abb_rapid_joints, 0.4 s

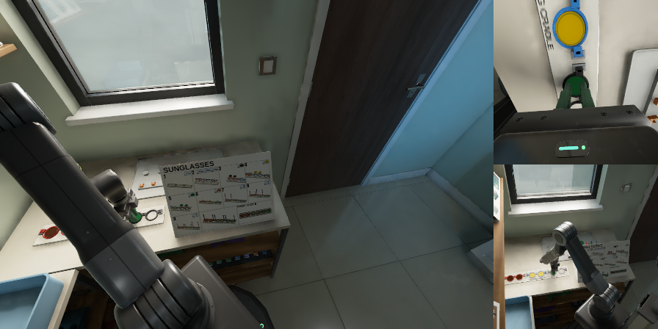R joints -3 57 93 0 29 -52, 530 -42 29, 0 0 -100, 82 -57 0, 17. Torso joints 493. Base. Head -46 45. Camera -115 -59 777, 49 -51 -71, -72 -69 0
MoveAbsJ [-3.0,57.1,93.5,-0.5,29.5,-52.0], vmax, fine, tool0;
g_MoveTo 16.8;
Set_torso [493.4];
Set_base [0.0,0.0,0.0];
Set_head [-46.2,45.2];

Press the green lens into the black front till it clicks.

MoveAbsJ [-2.0,52.0,93.1,-0.2,34.7,-52.8], vmax, fine, tool0;
Set_torso [492.6];
Set_base [0.1,0.1,0.0];
